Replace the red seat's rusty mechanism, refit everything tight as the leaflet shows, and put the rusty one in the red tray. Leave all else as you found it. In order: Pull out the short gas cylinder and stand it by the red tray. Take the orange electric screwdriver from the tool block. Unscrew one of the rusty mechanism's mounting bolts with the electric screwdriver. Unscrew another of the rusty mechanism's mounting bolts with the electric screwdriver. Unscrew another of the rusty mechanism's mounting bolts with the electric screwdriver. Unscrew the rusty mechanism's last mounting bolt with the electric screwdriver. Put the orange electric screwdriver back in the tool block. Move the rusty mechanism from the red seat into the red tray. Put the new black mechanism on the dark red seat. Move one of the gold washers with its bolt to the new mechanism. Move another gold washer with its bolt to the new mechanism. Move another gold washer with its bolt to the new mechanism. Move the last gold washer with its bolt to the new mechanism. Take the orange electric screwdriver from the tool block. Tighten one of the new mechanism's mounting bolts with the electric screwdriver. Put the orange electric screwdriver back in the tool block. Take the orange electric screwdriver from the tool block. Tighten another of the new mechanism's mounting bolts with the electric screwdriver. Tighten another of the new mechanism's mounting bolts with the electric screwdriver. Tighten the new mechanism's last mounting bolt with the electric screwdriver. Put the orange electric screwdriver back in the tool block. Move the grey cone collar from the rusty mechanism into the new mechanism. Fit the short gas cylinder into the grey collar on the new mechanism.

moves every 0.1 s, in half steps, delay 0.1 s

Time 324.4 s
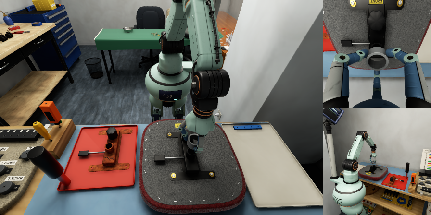C544 R532618333500600501588500453046t500469646i527515646m473516646e524511407

hold
R500524500
R499550502
R497548500
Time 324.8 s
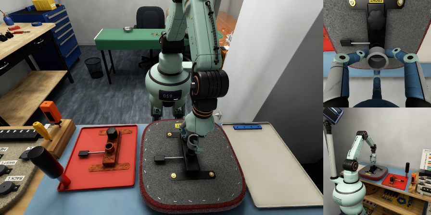C544 R532620333500600500588500453046t500469646i527515646m472515646e524511406

R497534500
R499524502
R502518501
R502514501
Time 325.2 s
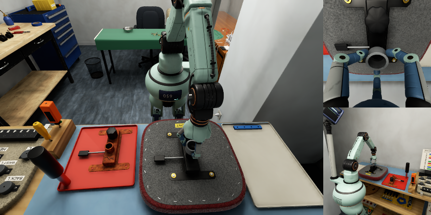C544 R532629333500600500588500453046t500469646i527515646m472515646e524514403

R500514500
hold
R500504500
hold
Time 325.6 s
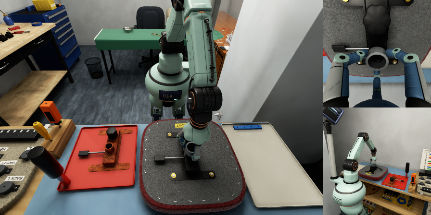C544 R532631333500600500588500453046t500469646i527515646m472515646e524516402

hold
R500510500
R500520500
R500526500
R500524500
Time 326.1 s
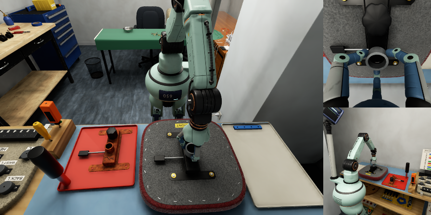C544 R532634333500600500588500453046t500469646i527515646m472515646e524517401

R500520500
R502518501
hold
R500504500
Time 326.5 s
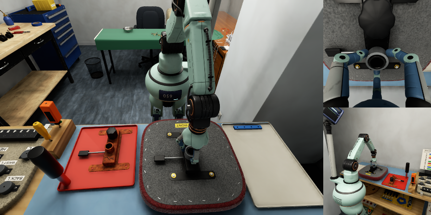C544 R532638333500600500588500453046t500469646i527515646m472515646e524519399

hold
hold
R500502500
R500504500
Ri488492495m513493495
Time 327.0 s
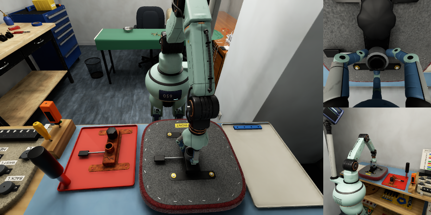C544 R532639333500600500588500453046t500469646i527515646m472515646e525519398

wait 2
Rt500505498i494496498m507496498
Rt500499500i499500500m500499500
Rt500498500i502501500m498501500
Rt500496500i503502500m496502500
Rt500493500i506503500m494503500
Ri505503500m495503500
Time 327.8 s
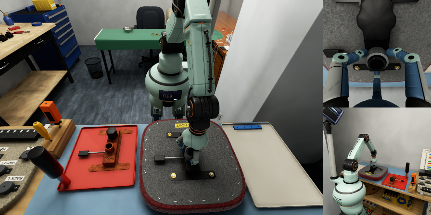C544 R532639333500600500588500453052t500466646i529517646m470517646e525520398

Rm497502500
hold
Rm500501500
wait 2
R500476500
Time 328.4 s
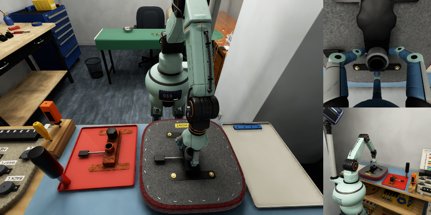C544 R532639333500600500588500453063t500460646i534519646m466520646e525520398

R500450500
R500440500
R500444500
R500452500
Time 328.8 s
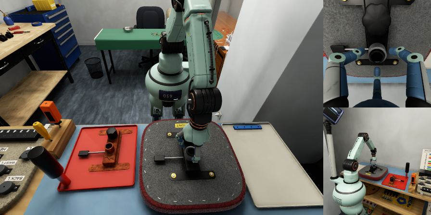C544 R532631333500600500588499453063t500460646i534519646m466520646e524515402

R500464500
R500480500
hold
hold
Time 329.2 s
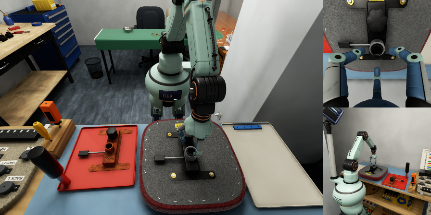C544 R532623333500600500588500453063t500460646i534519646m466520646e524512405

hold
B500499500
B500495500
B500488500
B501481500
